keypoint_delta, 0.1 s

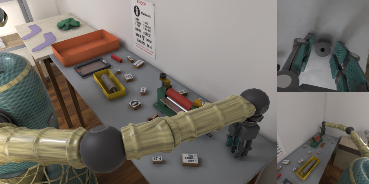R 330 691 519, -1 100 2, 20 2 -98, 42. Camera 722, -4 61 79, 100 6 0

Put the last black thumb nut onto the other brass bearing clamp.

R500508500
